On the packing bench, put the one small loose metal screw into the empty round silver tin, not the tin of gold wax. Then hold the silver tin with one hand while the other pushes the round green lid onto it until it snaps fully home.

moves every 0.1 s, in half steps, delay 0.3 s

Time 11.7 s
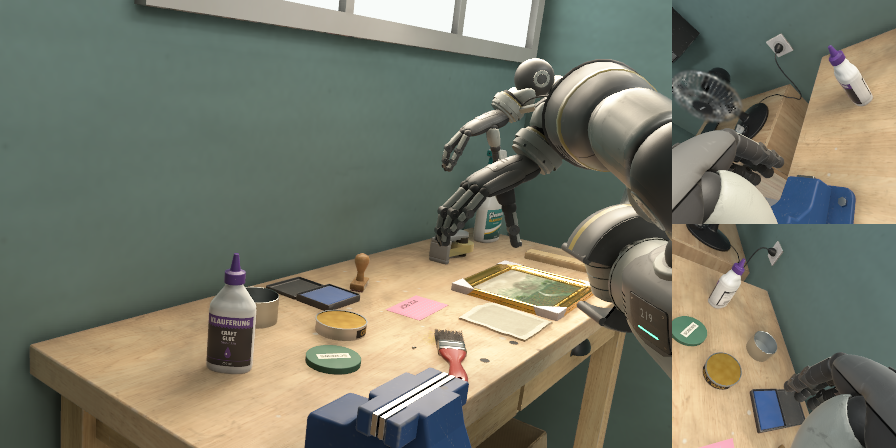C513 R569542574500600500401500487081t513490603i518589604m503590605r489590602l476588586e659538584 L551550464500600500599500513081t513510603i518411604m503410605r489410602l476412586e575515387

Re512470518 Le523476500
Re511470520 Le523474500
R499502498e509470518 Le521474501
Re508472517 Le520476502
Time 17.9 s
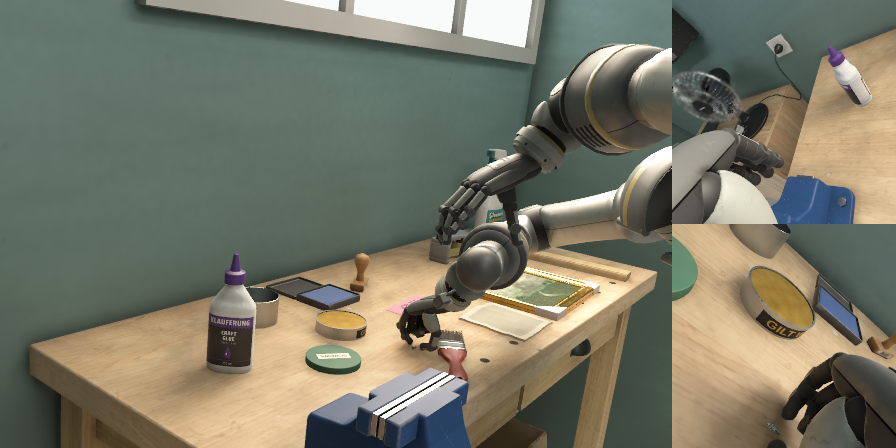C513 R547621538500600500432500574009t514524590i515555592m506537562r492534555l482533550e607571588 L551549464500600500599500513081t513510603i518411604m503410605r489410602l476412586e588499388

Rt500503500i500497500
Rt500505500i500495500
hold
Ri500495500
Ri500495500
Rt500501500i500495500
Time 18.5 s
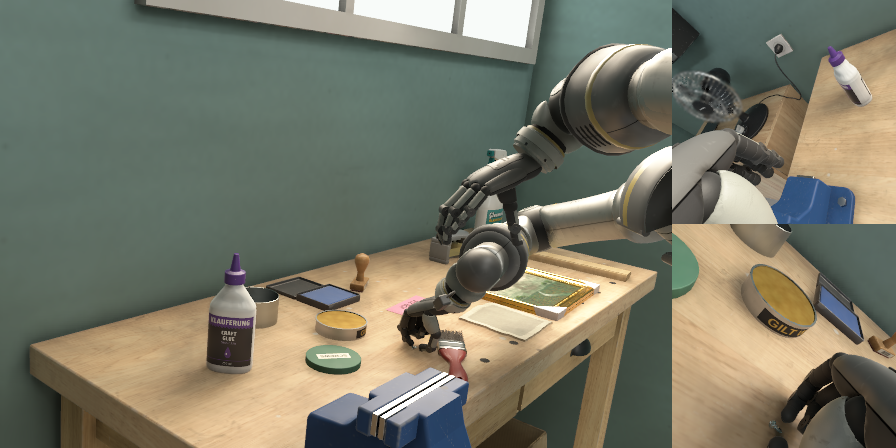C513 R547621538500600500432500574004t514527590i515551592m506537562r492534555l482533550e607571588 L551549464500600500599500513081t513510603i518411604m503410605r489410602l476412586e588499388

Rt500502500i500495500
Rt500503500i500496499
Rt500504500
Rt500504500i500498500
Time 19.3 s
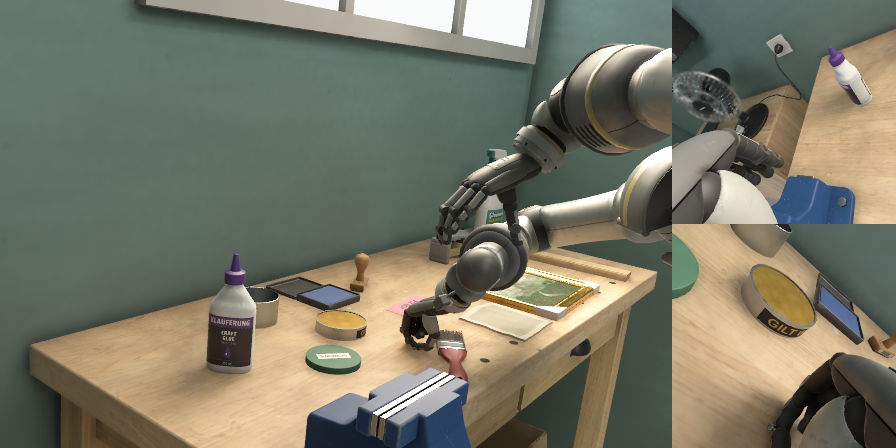C513 R547621538500600500432500574000t514533591i516543592m506537562r492534555l482533550e607571588 L551549464500600500599500513081t513510603i518411604m503410605r489410602l476412586e588499388

R500470500t501504498l501500498
R500454500m500500497r500500498l501500498
R500444500r500500498
R500440500m500500497r500500498l500500498
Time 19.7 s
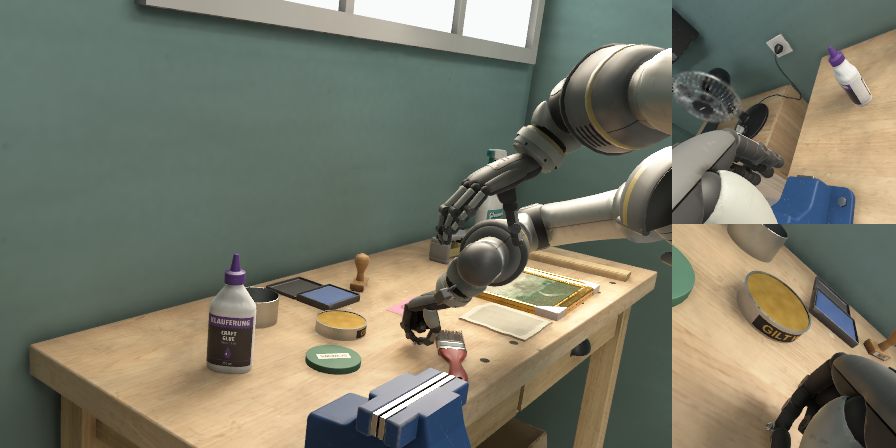C513 R547618538500600500432500574000t515532590i516543592m506537560r492534554l482533549e606570588 L551549464500600500599500513081t513510603i518411604m503410605r489410602l476412586e588499388

R500454500r500500498l500500498
R500478500i501496498m500500497r500501498
R500496500l500501498
hold
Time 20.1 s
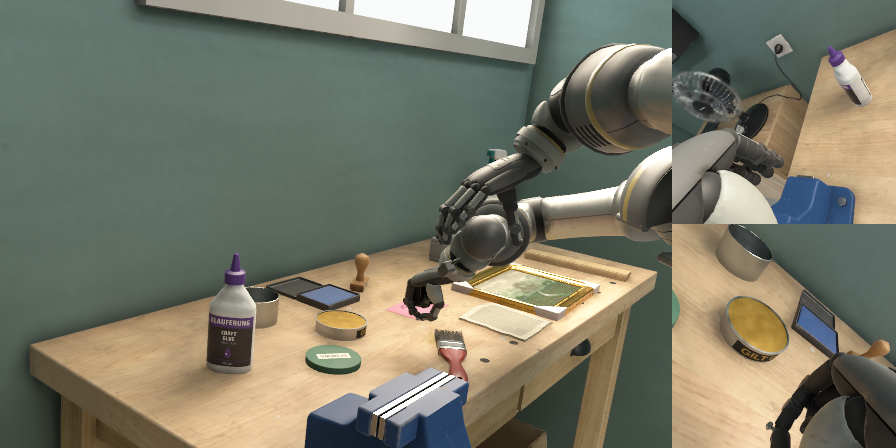C513 R547605538499600500432500574000t515532590i516543591m506537557r492533551l482533547e605567589 L551549464500600500599500513081t513510603i518411604m503410605r489410602l476412586e588499388

hold
Rt500505498m500501499r500501499l500501499
hold
R500502500
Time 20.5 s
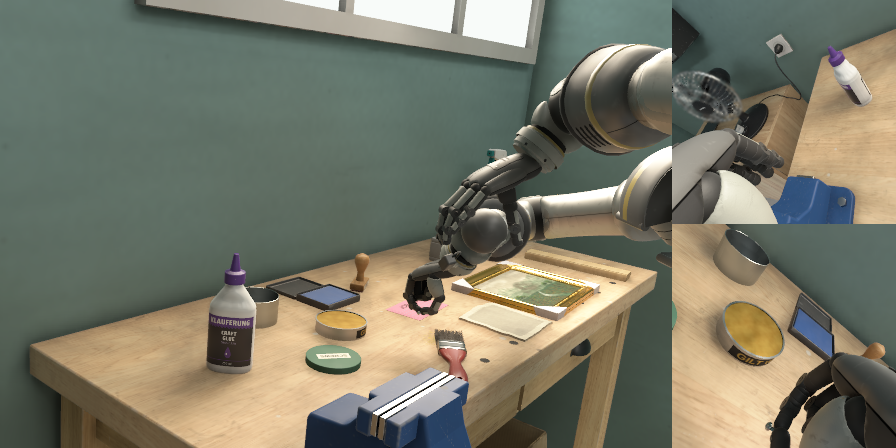C513 R547604538500600500432500574000t515532590i517543592m506537555r492534550l482534544e605566589 L551549464500600500599500513081t513510603i518411604m503410605r489410602l476412586e588499388

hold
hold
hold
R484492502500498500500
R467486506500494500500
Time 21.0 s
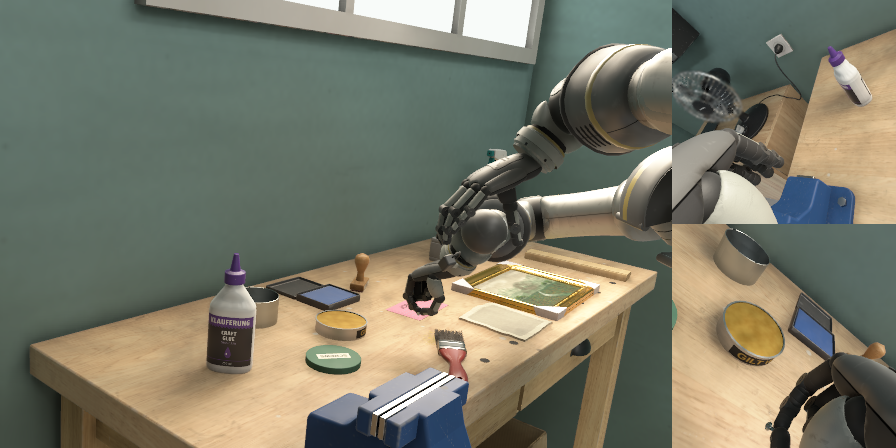C513 R547604538500600500432500574000t515533591i517543592m506538554r492535549l482535544e605566589 L551549464500600500599500513081t513510603i518411604m503410605r489410602l476412586e588499388

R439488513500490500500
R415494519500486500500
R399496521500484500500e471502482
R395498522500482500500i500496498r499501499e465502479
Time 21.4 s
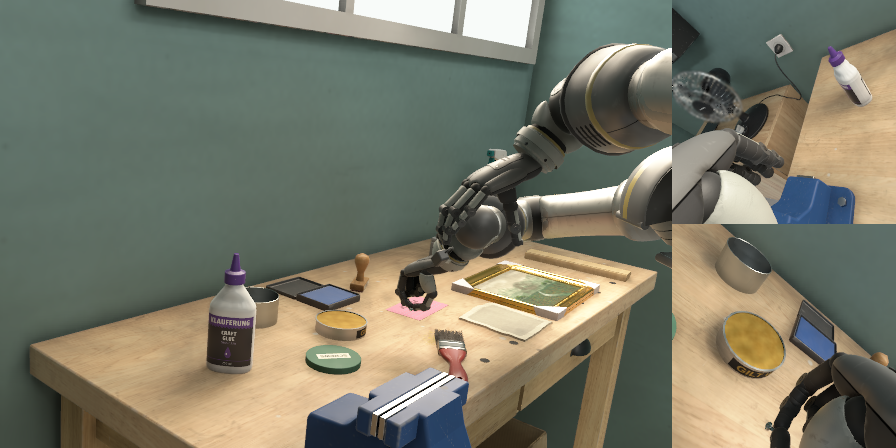C513 R542603539500600500430500572000t515533591i517543592m506538554r492535549l482535544e604566588 L551549464500600500599500513081t513510603i518411604m503410605r489410602l476412586e588499388

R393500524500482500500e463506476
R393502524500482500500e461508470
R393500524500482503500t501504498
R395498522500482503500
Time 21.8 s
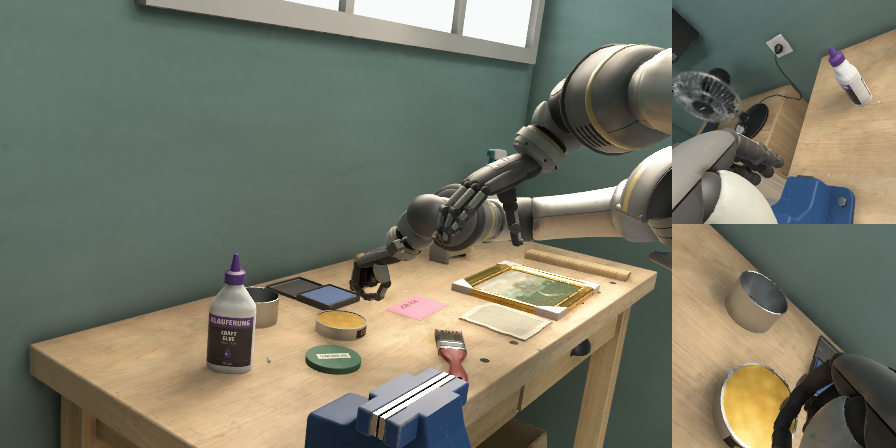C513 R520602544501600500422501562000t514534590i517542591m506538554r491536548l482535544e598567584 L551549464500600500599500513081t513510603i518411604m503410605r489410602l476412586e588499388

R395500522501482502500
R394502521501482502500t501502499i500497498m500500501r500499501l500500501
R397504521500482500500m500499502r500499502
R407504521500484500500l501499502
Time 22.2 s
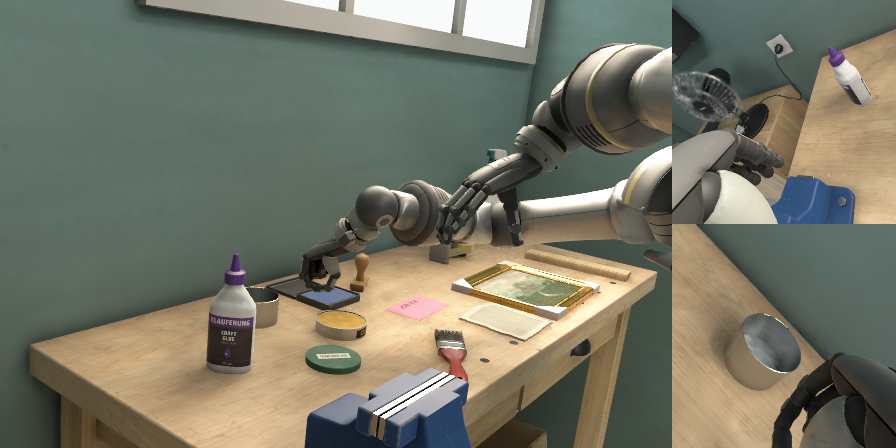C513 R497602549501600500414501551000t514534590i517542592m506538554r491536548l482535544e588568577 L551549464500600500599500513081t513510603i518411604m503410605r489410602l476412586e588499388

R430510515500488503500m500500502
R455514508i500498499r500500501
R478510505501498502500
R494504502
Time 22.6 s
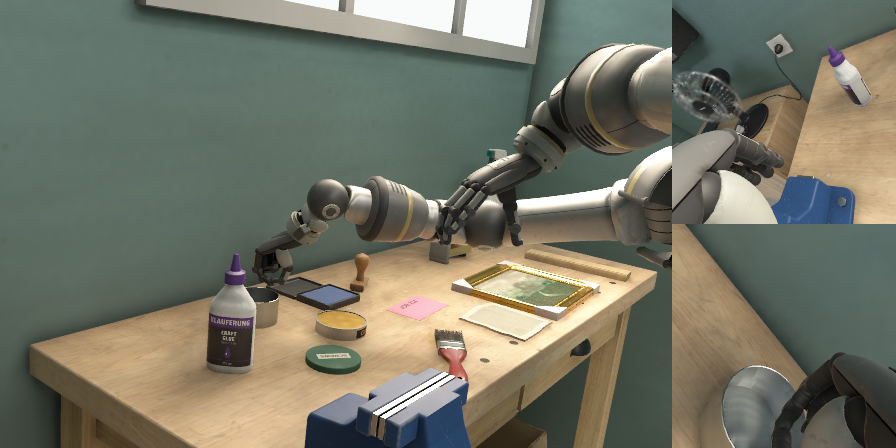C513 R476603554501600500409501540000t514533590i516542591m506537555r491535550l482534545e576567564 L551549464500600500599500513081t513510603i518411604m503410605r489410602l476412586e588499388

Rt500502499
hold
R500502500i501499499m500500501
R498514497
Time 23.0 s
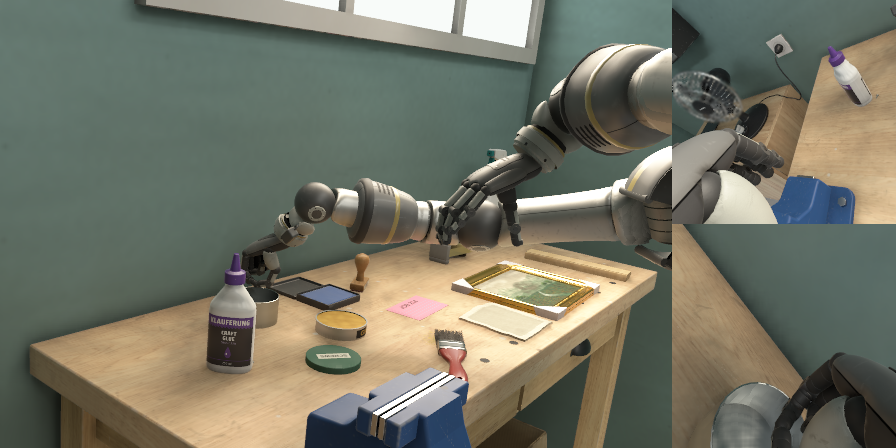C513 R472604554500600500408500539000t514533590i516542591m506537556r491535551l482534546e572566559 L551549464500600500599500513081t513510603i518411604m503410605r489410602l476412586e588499388

R495526494
R495538494
R498540497
R500534500
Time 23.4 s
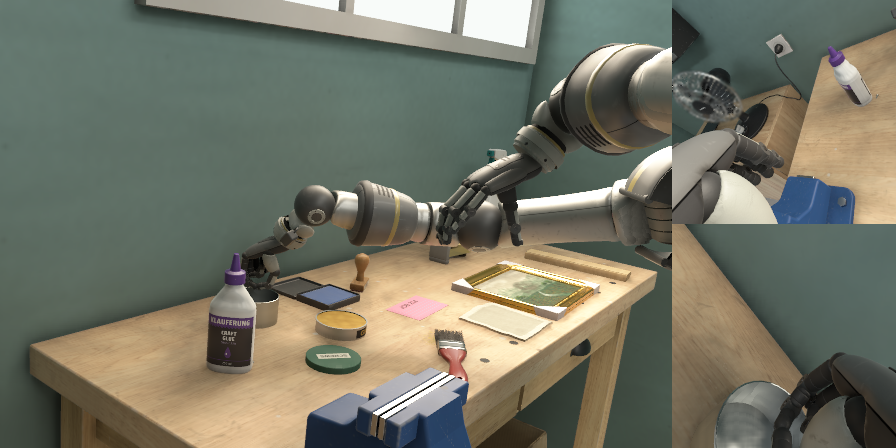C513 R472606554500600500408500539000t514533590i517543591m506537557r491535551l482534546e572566558 L551549464500600500599500513081t513510603i518411604m503410605r489410602l476412586e588499388

R501522502
R501512502i500498499
R500504500
hold
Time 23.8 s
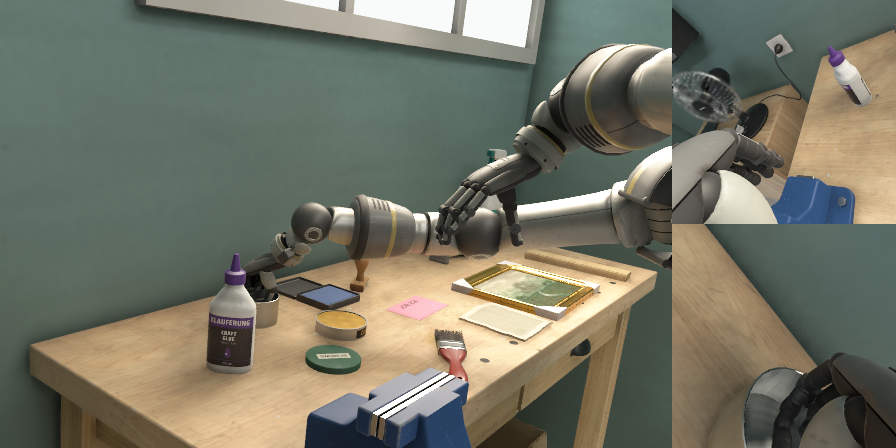C513 R471614553500600500408500539000t514533590i517543591m506537557r491535551l482534546e572569556 L551549464500600500599500513081t513510603i518411604m503410605r489410602l476412586e588499388

R500498500500498500500
hold
hold
hold
Rt501500499i500500499m500499501r500500501l500500501
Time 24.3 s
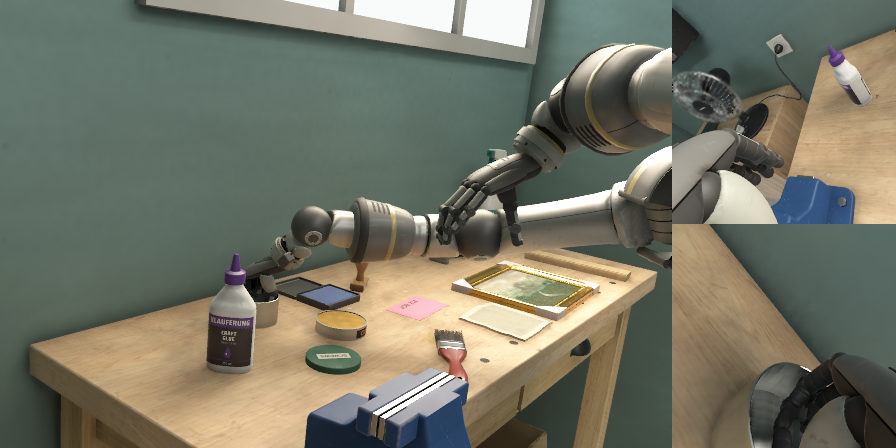C513 R472615553500600500408500538000t514533590i517542591m506537557r491535551l482534546e572570556 L551549464500600500599500513081t513510603i518411604m503410605r489410602l476412586e588499388

Rt500497500i499504500m499499503r500499503l500499502
Rt500496500i499507500m499500505l501498503
Rr500499503l501499502
Rm500500502r500500502
Ri499502501r500500502l500500501
Rt500499501
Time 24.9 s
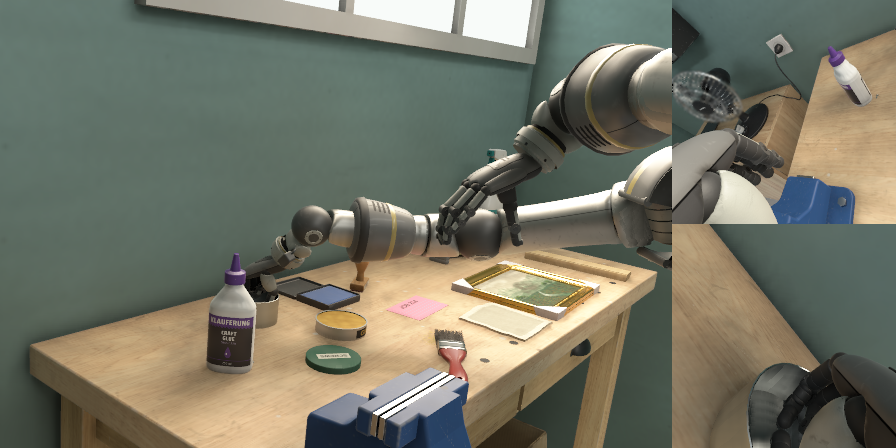C513 R472615554500600500408500538000t514530590i516547591m505536561r491534553l482532548e572570556 L551549464500600500599500513081t513510603i518411604m503410605r489410602l476412586e588499388

Ri499502501l500500501
Rl500501501
hold
R500498500
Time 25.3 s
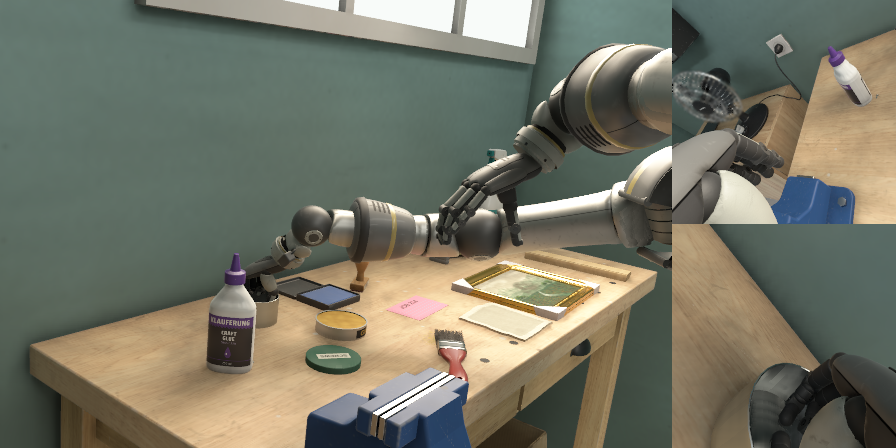C513 R472615554500600500408500538000t514530590i515549592m505536562r491534555l482532549e572570556 L551549464500600500599500513081t513510603i518411604m503410605r489410602l476412586e588499388

R500484500t501499500e499488508
R500462497
R504438492500496500500
R506428482500488500500
R514450466500478500500t499500500
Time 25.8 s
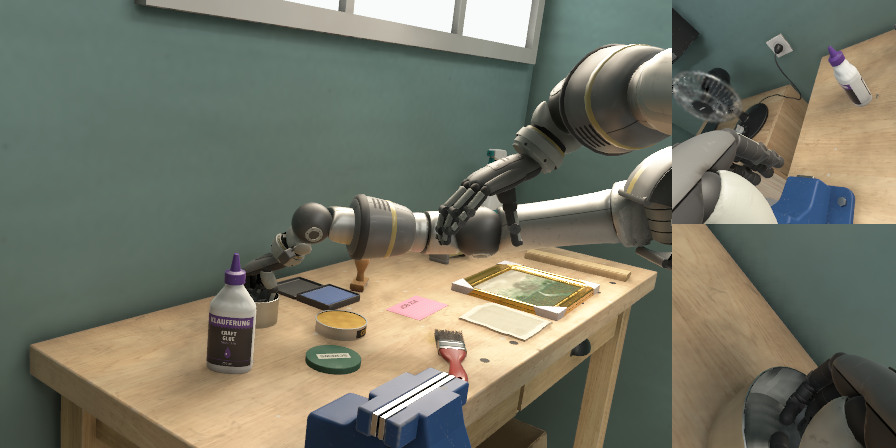C513 R471612554500600500408500538001t515529591i515550592m505536562r491534556l482533550e572569557 L551549464500600500599500513081t513510603i518411604m503410605r489410602l476412586e588500388

R520480448500468500500
R524498443500464500500
R522500444500464500500
R522500441499464498500
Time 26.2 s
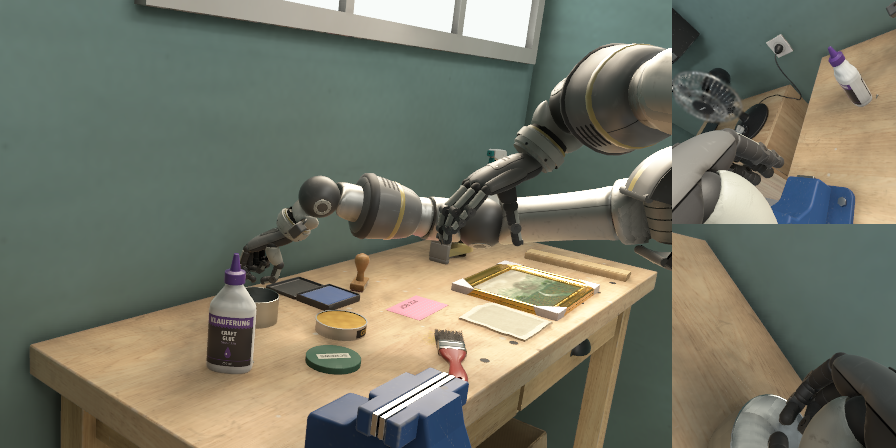C513 R474601548500600500404500527002t515529591i515550592m505536562r491534556l482533550e572565560 L551549464500600500599500513081t513510603i518411604m503410605r489410602l476412586e588499388

R522500441499464498500
R524502443500464500500
R520506445498464501500
R515526455500464500500e502508499
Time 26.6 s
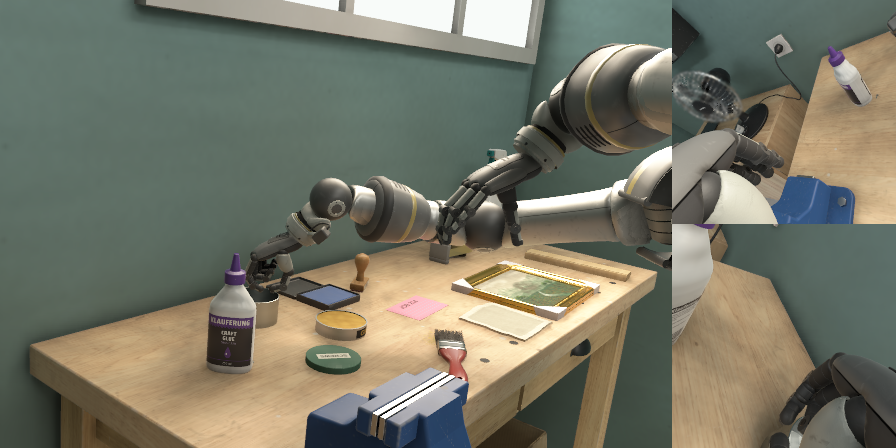C513 R479600535500600500400500499002t514529591i515550592m505536562r491534556l482533550e575567563 L551549464500600500599500513081t513510603i518411604m503410605r489410602l476412586e588499388

R507552461499464498500e500514490
R498572468499466498500
R492578471500470500500
R489558470500480500500
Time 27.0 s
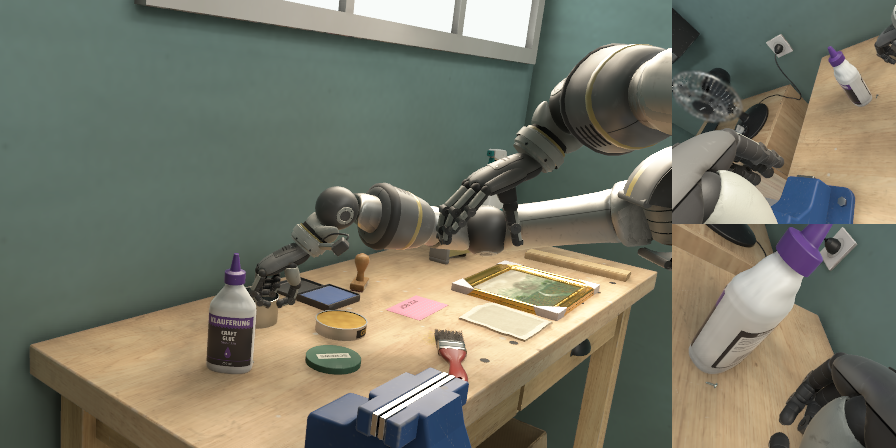C513 R483604524500600501404500472002t514529591i515550592m505536562r491534556l482533550e576569563 L551549464500600500599500513081t513510603i518411604m503410605r489410602l476412586e588500388

R489528470500490500500
R491508476
R493502485
R494500487
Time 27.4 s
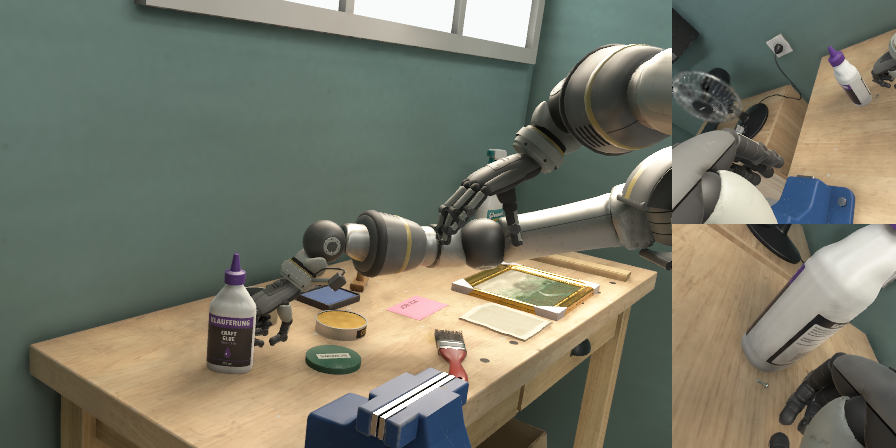C513 R481618518500600500411500455002t514529591i515550592m505536562r491534556l482533550e574574557 L551549464500600500599500513081t513510603i518411604m503410605r489410602l476412586e588500388

R494500489
R498500494
hold
hold
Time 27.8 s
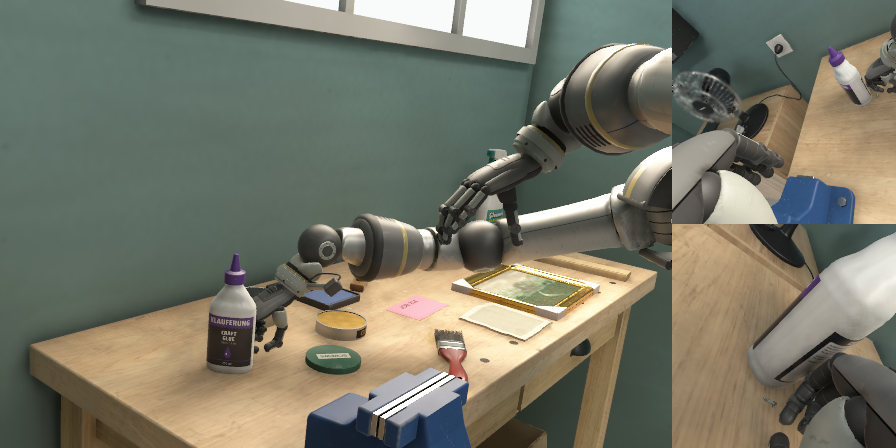C513 R479619514500600500411500454002t514529591i515550592m505536562r491534556l482533550e572575553 L551549464500600500599500513081t513510603i518411604m503410605r489410602l476412586e588499388

Ri500500499
Rt500498500i500502500
R496500495t500495500i499506500
R494500489i499507500
R493500485
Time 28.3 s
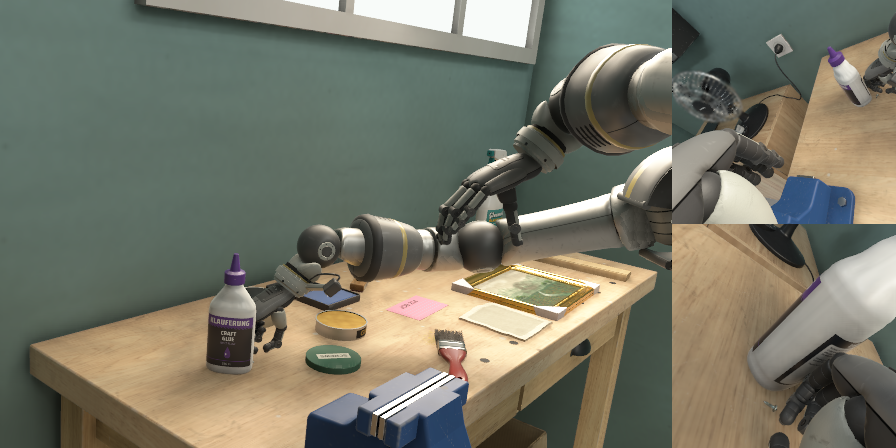C513 R479619513500600500411500454002t514529591i515550592m505536562r491534556l482533550e572575553 L551549464500600500599500513081t513510603i518411604m503410605r489410602l476412586e588499388

R493500485
R494500487
R493500488
R493498488i500500499
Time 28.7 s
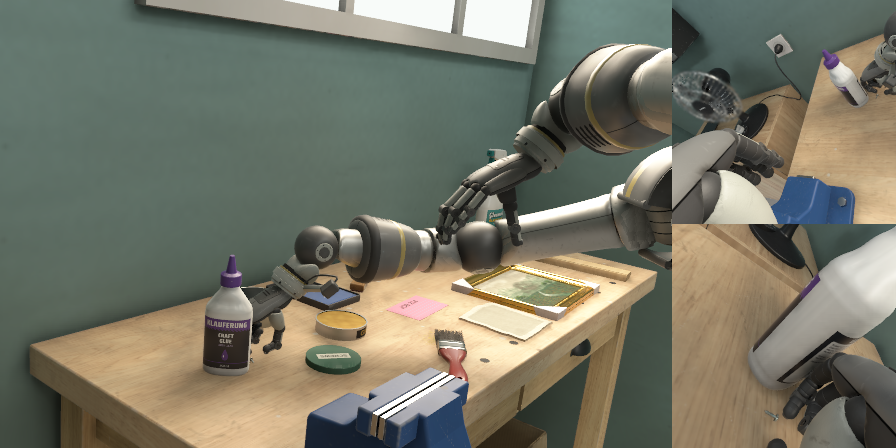C513 R478619511500600500411500454009t514524591i514556592m505536562r491534556l482533550e571575551 L551549464500600500599500513081t513510603i518411604m503410605r489410602l476412586e588499388

R493498488i500499500
R497500492i500499500
hold
Ri500499500
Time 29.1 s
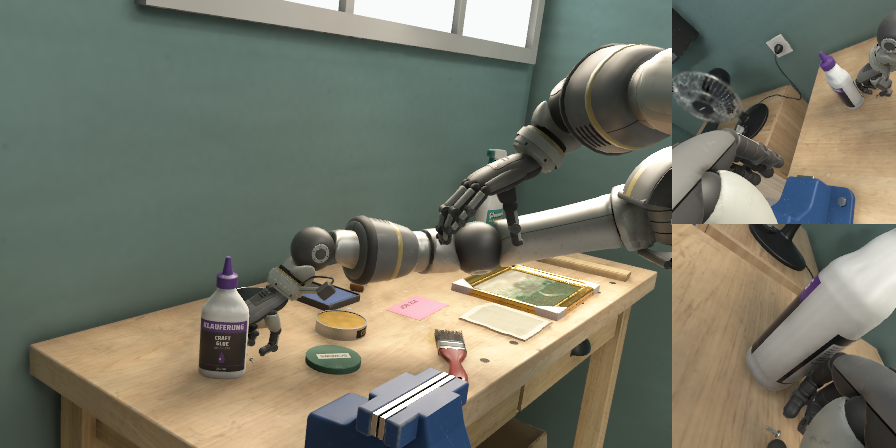C513 R477619509500600500411500454010t514524591i514556591m505536562r491534556l482533550e570574548 L551549464500600500599500513081t513510603i518411604m503410605r489410602l476412586e588499388

hold
hold
R501504502
R500508503
R500512503
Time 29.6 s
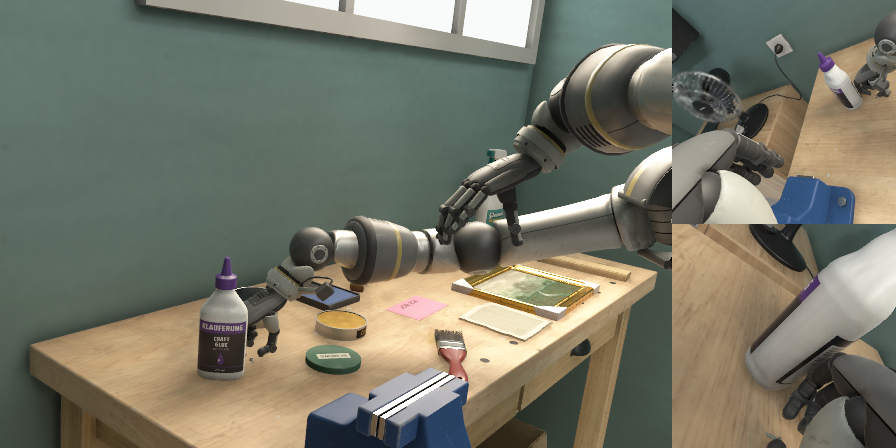C513 R476619508500600500411500454009t514524591i514555591m505536562r491534556l482533550e569574547 L551549464500600500599500513081t513510603i518411604m503410605r489410602l476412586e588499388

R501514502
R501510502
hold
hold
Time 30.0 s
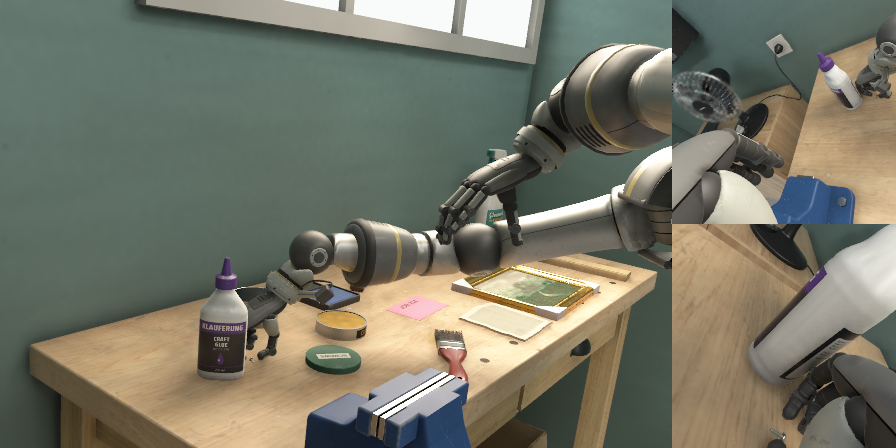C513 R476621508500600500411500454009t514524591i514555591m505536562r491534556l482533550e569575547 L551549464500600500599500513081t513510603i518411604m503410605r489410602l476412586e588499388

Rt500503500i500497501
Rt500504500i500496501
R500502500500498500500i500496501
Rt500503500i500495500
R500504500500500500500i500495500
Ri500495500
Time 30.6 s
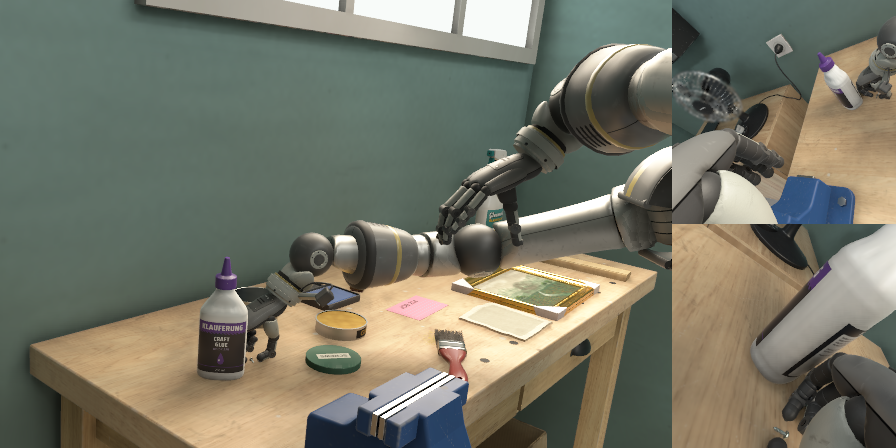C513 R476621508500600500411500454006t514526591i515553591m505536562r491534556l482533550e570575547 L551549464500600500599500513081t513510603i518411604m503410605r489410602l476412586e588499388

Rt500502500i500496501
Rt500503500i500496500
Rt500504500i500496500
Rt500504500
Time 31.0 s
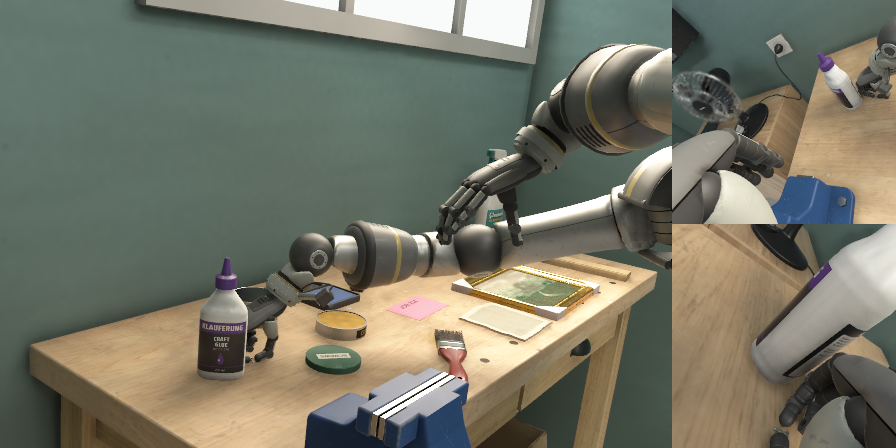C513 R476621508500600500411500454000t514529591i515548591m505536562r491534556l482533550e570575547 L551549464500600500599500513081t513510603i518411604m503410605r489410602l476412586e588499388

Rt500504500i500498500
Rt500500499i500499500
Rt501502498i501497498m500500499r500500498l500500499
Rt501503498i501496498m500500497l501500498
